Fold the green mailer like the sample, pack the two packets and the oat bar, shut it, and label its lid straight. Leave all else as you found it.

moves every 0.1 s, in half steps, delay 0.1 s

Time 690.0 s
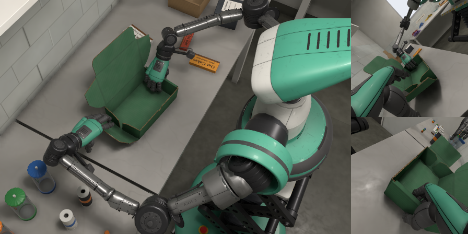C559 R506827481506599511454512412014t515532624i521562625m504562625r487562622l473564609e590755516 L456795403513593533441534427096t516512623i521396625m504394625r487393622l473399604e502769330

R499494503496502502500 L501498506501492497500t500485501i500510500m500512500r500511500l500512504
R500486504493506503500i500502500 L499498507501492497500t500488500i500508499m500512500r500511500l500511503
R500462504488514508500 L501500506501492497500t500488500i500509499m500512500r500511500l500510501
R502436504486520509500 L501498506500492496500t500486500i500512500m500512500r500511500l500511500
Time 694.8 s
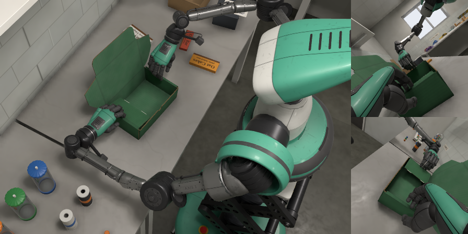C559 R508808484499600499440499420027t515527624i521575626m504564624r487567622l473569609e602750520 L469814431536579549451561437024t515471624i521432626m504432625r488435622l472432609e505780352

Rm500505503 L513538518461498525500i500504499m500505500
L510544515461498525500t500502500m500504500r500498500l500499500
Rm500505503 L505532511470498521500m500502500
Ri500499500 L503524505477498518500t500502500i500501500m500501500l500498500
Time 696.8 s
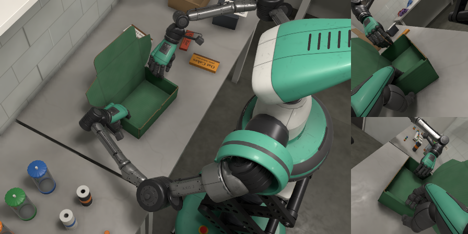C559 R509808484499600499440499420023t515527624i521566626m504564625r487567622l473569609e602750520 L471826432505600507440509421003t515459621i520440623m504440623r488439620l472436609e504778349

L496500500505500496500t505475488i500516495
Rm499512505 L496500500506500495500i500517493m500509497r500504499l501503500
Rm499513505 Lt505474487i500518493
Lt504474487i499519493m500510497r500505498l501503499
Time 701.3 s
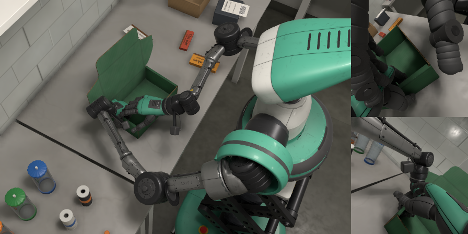C559 R487802424467594506407467518034t569569601i525627612m504609629r485606622l467590607e566768493 L470828434493599491440488421005t515462623i521442625m504441624r488442620l472443609e502775353

Rt496512488i500505495m499530482l499511491
Rt498499502i496491507m498512494r501500500l500504496
Rt497483512i492462521m498475501r501477514l501492506
Rt485471514i492430522m499435479r504426512l505457514
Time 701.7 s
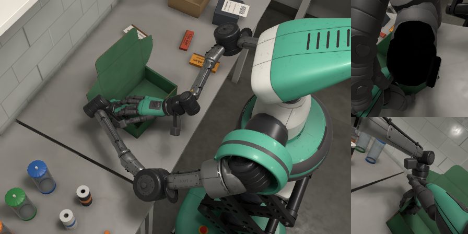C559 R487802424468595505407467518009t561599578i523630610m506616627r483638604l461618590e566768493 L470827434496599489439489421005t515462623i521442625m504441624r488442620l472443609e501774354

Rt474460506i496428510m500432454r506407475l514426493 Lt500489497
Rt469461495i499454500m501457453r506432449l514436465 Lt501489497
Rt478473493i500479496r503475454l518470457
Rt488486495l506495476 Lt501488496i500506498l500501500
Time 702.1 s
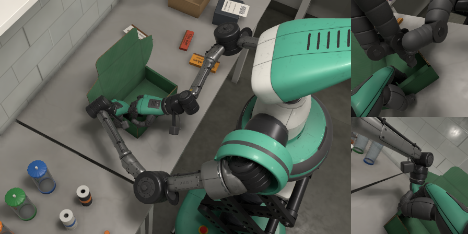C559 R486801425467594506408466518000t535561587i517556627m505545586r489543586l472544585e566768493 L470828434493599491440488421005t514462623i521442625m504441624r488442620l472443609e502775353

Rt493496497m501500495
R496502502t497498498i501497499l500500498
R490512507500502500500t497499499
R484520512t499499499m500500499l500500499
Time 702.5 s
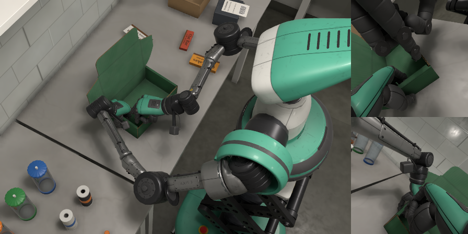C559 R486801425467594506408466518000t523545582i517549625m506544576r490540566l478539561e566768493 L470828434492599491440488421005t514462624i521442625m504441624r488442620l472444609e502775352

R480526514503502501500t499500499
R480524514503502501500
R488516508
hold
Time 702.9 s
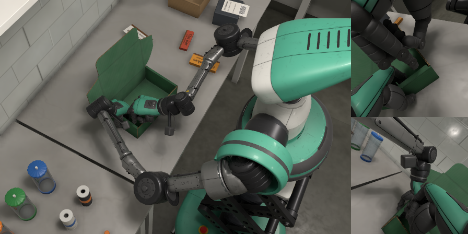C559 R482806427466594508408466519000t521544581i518546624m506544575r490540566l478539560e566769493 L470828434492599491440488421005t514462624i521442624m504441624r488442620l472444609e502775352

hold
R500498500
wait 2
R501496497
hold
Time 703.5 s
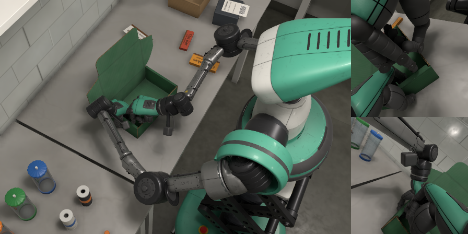C559 R482806428466594508408466520000t521544581i518546624m506544575r490540566l478539560e566770493 L470828434492599491440488421005t514462624i521442624m504441624r488442620l472444609e502775352

hold
hold
R501508497
R502514495
R502518495
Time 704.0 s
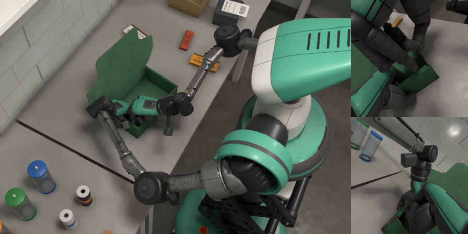C559 R482806427466594508408466520000t521544581i518546624m506544575r490540566l478539560e566770492 L470828434492599491440488421005t514462624i521442624m504441624r488442620l472444609e502775352

R501516497
R501518502 Lt502488496m500501500r500502499
R501518502 Lt502491498i500504499
R501520502i499502501 Lt500497499i500501500r500501500
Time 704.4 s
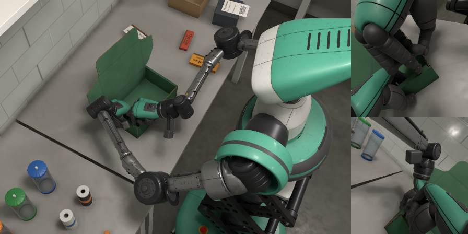C559 R482809426466594507408465519000t521544581i518546624m506544575r490540566l478539560e566771492 L470828434492599491440488421005t514462624i521442625m504441624r488442620l472444609e502775352

Lt500501500i500499500m500499500r500499500l500499500
Ri499502501 Li500499500r500498500l500498500
Lt501501500i500498500m500498500r500497500
Lm500499500r500499500
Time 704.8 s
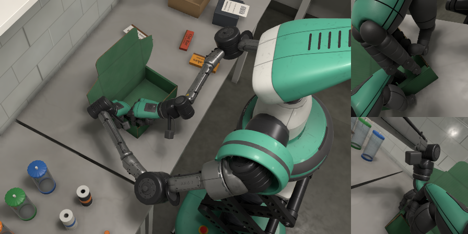C559 R482809426465593507409464519000t521544581i517548625m506544575r490540566l478539560e567771492 L471828434492599491440488421008t514464624i521441625m504441625r488441620l472443609e502775352

Ll500499500
R500522504i499502501e500498500 Lr500501500
R501526506
R501530506 Li500498500
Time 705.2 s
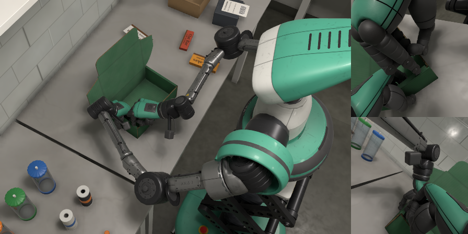C559 R482809426465593507409464519000t521544581i517548625m506544575r490540566l478539560e566771492 L471828434492599491440488421010t514465624i521441625m504440625r488441620l472441609e502775352

R499532507500502496500
R499534507i500501500
Ri499500500
Ri500499500
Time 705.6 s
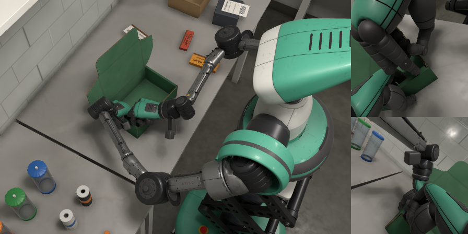C559 R483809426464593507409463520000t521544581i517549625m506544575r490540566l478539560e567771492 L471828434492599491440488421010t514465624i521440624m504440625r488441620l472441609e502775352

hold
Ri499500500 Lt500499499
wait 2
Li500500501
Ri499500500
Ri500499500 L493504503
L492506502
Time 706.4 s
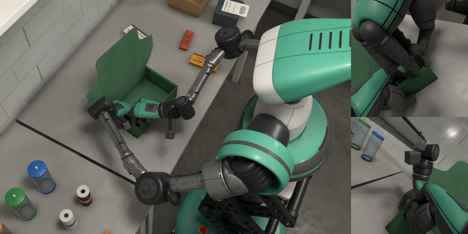C559 R483809426464593507409463520000t521544581i517548625m506544575r490540566l478539560e567771492 L471828434492599491440488421010t514465623i521440625m504440625r488441620l472441609e502775352

hold
Li500499500
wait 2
R498522505
R498510505 Lt499499500i500499500
R495498504
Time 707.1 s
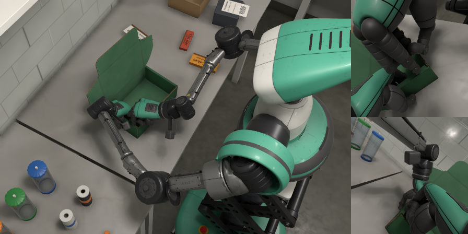C559 R483809426464593507409464520000t521544581i517549625m506544575r490540566l478539560e567771492 L471828434492599491440488421010t514465623i521440625m504440625r488441620l472441609e502775353

R499482507i500498499
R516456519 Lt500499500
R535438536e521470543
R553452563i500501501e547470564
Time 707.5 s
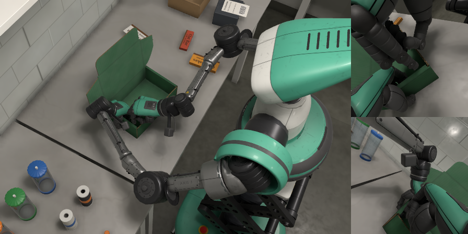C559 R483805428466594507408466520000t521544581i517547624m506544575r490540566l478539560e567770493 L470829434493599491440488421009t514465623i521440624m504440625r488441620l472441609e502775353

R559478585e574474575 Lt500499500
R555498600e592478575
R547504606e600474569
R541508609e605472560
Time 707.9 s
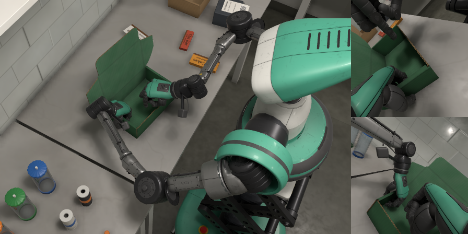C559 R494799443466594508408465520000t521544581i517548625m506544575r490540566l478539560e580764507 L470829434492599491440488421009t514464624i521440624m504440625r488441620l472441609e502775353

R535508610e605466552 Li500498501
R533510610e605462543 Lt501499500
R533514609 Lt501501501i500496502m500502501r500500502l500503500
R531526601 Lt501502501i500496501m500504501r500502502l500505500
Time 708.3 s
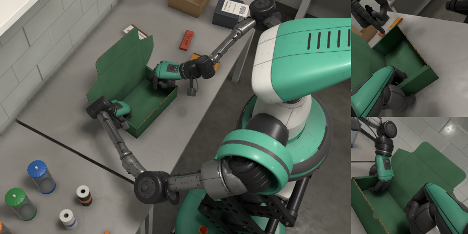C559 R502800465466594508408465520000t521544581i517548625m506544575r490540566l478539560e600758518 L470829434492599491440488421009t514464624i521440624m504440625r488441620l472441609e502775353

R526536585 Lr500503501l500505500
R514538553 Lt501496499i499500500m501500499r500504500l500499500
R504532522 Lt501490497i500503499m501500499
R499518503500496500500 L505506496500496500500t502486496i500505499m500501499
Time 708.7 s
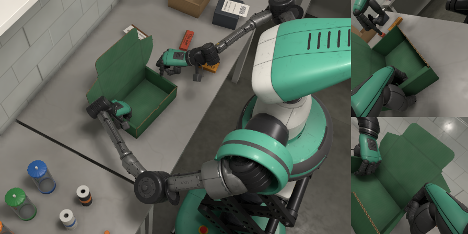C559 R507807482466594508408466520000t521544581i517548625m506544575r490540566l478539560e616754520 L470828435492599491440488421010t515466625i521440625m504442625r487443622l472444609e502775353

R496508502500492500500 L510506493500492500500m500502499r500503499
R494500505500488500500i500499500 L518504487498486501500
R494500505500484500500 L523504484497482499500t501489496i500503499m500503499
R494500505500482500500 L525504483499482498500
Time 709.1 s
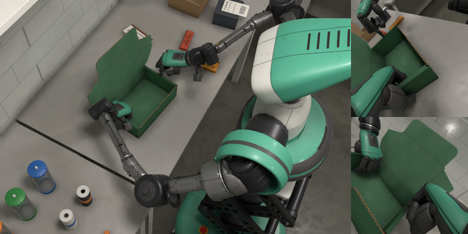C559 R506809482466594506407466515000t521544581i517548625m506544575r490540566l478539560e616754521 L472829433493599491444488418006t515463624i521442624m504442625r487443622l472443609e502776350

R494500505500484500500i500501500 L523504487500484500500
R495500504500488500500 L517504489500488500500
L513504494500492500500t501491497m500501499
R498504501i499502501 Lt500497499i500501500m500501500r500501500
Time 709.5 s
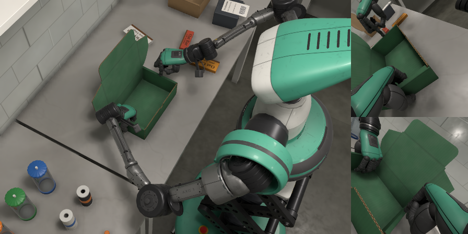C559 R505809483466594503406466505000t521544581i518546624m506544575r490540566l478539560e618752521 L476829431493599490453488413005t515463624i521443624m504442625r487443622l472443609e504778343

R498508501 Lt500501500i500499500m500499500r500499500
Ri499503501 L499500498501500497500t500501500i500498500m500499500r500498500l500498500
L498490496506502495500t500501500i500497500m500497500r500497500l500497500
L498456496514504491500t500502500i500497500m500497500r500497500l500497500
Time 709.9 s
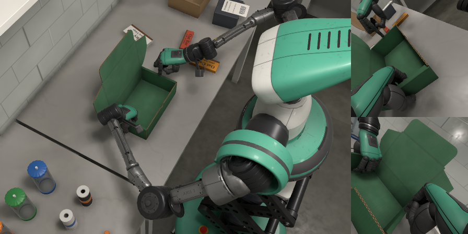C559 R505809483465594502406465504000t521544581i517548624m506544575r490540566l478539560e618752521 L477829431494599490454489412008t514465624i521442624m504441625r487442622l472442609e505778343

R500508500499500498500 L500418496518502491500t500507500i500494500m500494500r500493500l500493500
L502394495513494494500i500494501r500492499l500492500
L506400495505490497500l500493500
L505434497501492497500t501502500i500499501m500498500r501498500
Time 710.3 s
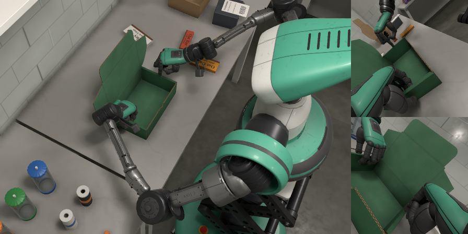C559 R505809483465594502406465504000t521544581i517548625m506544575r490540566l478539560e618752521 L477815430499600500453499412019t514470624i521435624m504436625r487435622l472435609e504776339

L502474499499496498500
L498498501
Lt500501500
Li500499500
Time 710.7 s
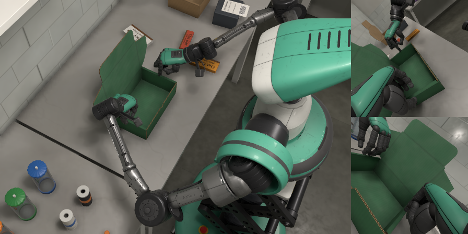C559 R505809483465594502406465504000t521544581i517548625m506544575r490540566l478539560e618752521 L478807430500600500457500410023t515472624i521434625m504434625r488433622l472431609e503774338

hold
hold
L502500499
hold
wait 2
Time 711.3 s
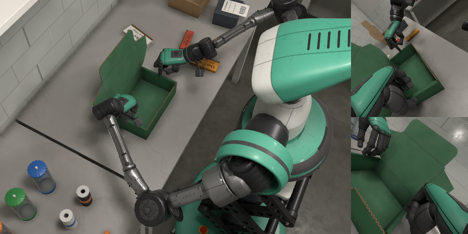C559 R505809483465594502406465504000t521544581i517548625m506544575r490540566l478539560e618752521 L478807430500600500457500410024t515473624i521433625m504434625r488433622l472431609e503774337

L496480491500496500500t500501500i500499500m500499500r500499500l500499500
R500510500 L492460484500488500500
R501512502 L494448492500476500500
R501514502 L500452509500468500500
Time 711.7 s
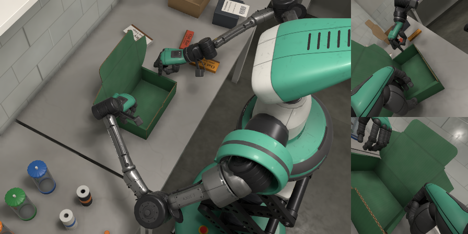C559 R505809483465594502406465504000t521544581i517548625m506544575r490540566l478539560e618752521 L477802428500600500462500408025t515473624i521433625m504433625r488432622l472431609e502773336

L503452521500462500500
L502454523500460500500
L502454523500460500500
L502454523500460500500e489484505
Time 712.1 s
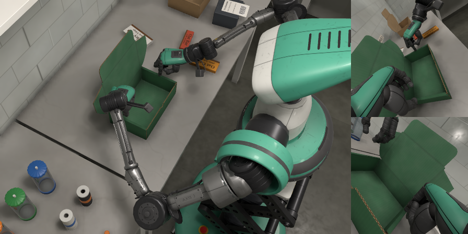C559 R505809483465594502406465504000t521544581i517548625m506544575r490540566l478539560e618752521 L478792431499600500487500401026t515473624i521432625m504433625r488432622l472430609e502771335

L502452523500460500500
L501452521502460499500
L502452523502462499500
L502454523500460500500
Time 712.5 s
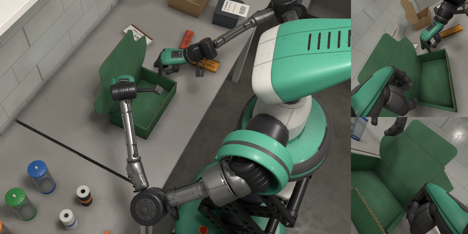C559 R505809483465594502406465504000t521544581i517548625m506544575r490540566l478539560e618752521 L478783435500600500514500401026t515473624i521432625m504433625r488432622l472430609e499768336

L502454523500460500500
Ri499500500 L502454523499460498500
Ri499500500 L502454523499462498500
Ri499500500 L502452523500460500500
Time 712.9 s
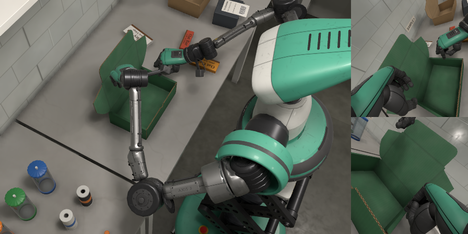C559 R505809483465594502406465504000t521544581i517548625m506544575r490540566l478539560e618752521 L479773440500600500540500409026t515473624i521432625m504433625r488432622l472430609e497765342

Ri499500500 L501452521500460500500
Ri499500500 L504452522500460500500
Ri499500500 L502454523500462500500
Ri499500500 L499454525500462500500
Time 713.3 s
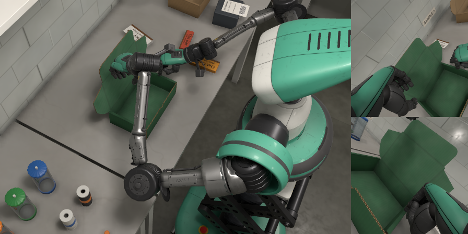C559 R505809483465594502406465504000t521544581i517548625m506544575r490540566l478539560e618752521 L480763444500600500564500423026t515473624i521432625m504433625r488432622l472430609e494760351

Ri500500499 L481454534500460500500
Ri500499500 L459456544500460500500
L435460554500464500500
Ri499503501 L423472557500468500500
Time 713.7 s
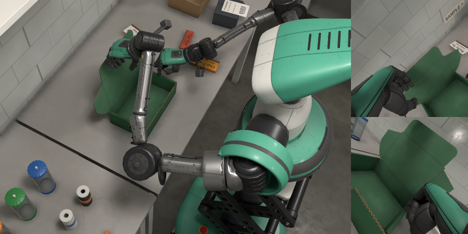C559 R505809483465594502406465504000t521544581i517548625m506544575r490540566l478539560e618752521 L475754451500600500582500443026t515473624i521432625m504433625r488432622l472430609e493753363

Ri500499500 L424502550500480500500
Ri500498499 L436536538t500498500i500503500m500502500r500504500l500503500
Ri500499500 L460556519t500496500i500505500m500504500r500506500l500505500
Ri500497499 L486554507501500502500i500505500r500506500l500505500
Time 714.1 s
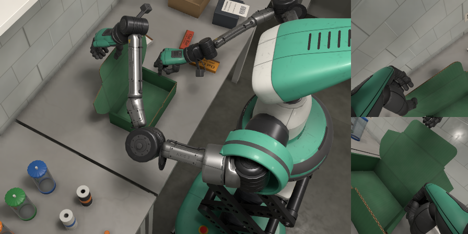C559 R505809483465594502406465504000t521544581i517548625m506544575r490540566l478539560e618752521 L462756460500600499588499453023t515473624i521434625m504434625r488434622l472432609e495747374

Ri500499500 L500536500t500497500i500505500m500504500l500504500
R501514502 Lt500497500m500504500
Lt500501500i500501500m500499500
Lt500493499i500504499m500501500r500505500l500505500
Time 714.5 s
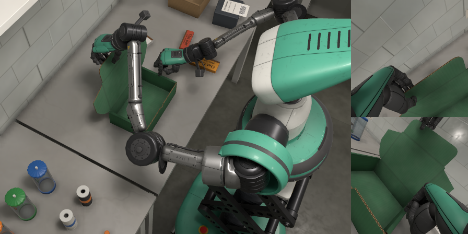C559 R505809483465594502406465504000t521544581i517548624m506544575r490540566l478539560e618752521 L462762460499600500589500454014t515469624i521440625m504439625r488439622l472437609e495751373

Lt500499500i500502500m500502500r500503500l500503500
Lt500497500i500504500m500504500r500506500l500506500
Lt500498501i500504501m500504501r500506500l500506500
Li500505500m500504500r500506500l500506500
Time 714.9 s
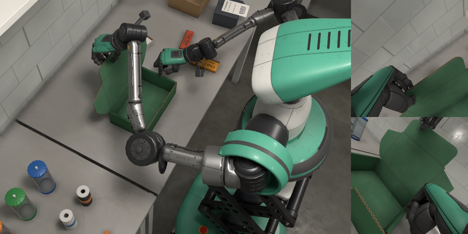C559 R505809483465594502406465504000t521544581i517547624m506544575r490540566l478539560e618752521 L462762460499600500588500453009t515466624i521443625m504441625r488444622l472442610e495751373

Lt500496500i500506500m500505500r500504499
Lt500495500m500505500
Lt500499500m500505500
Lt501489497i499507498m500502499r500502499l500504500
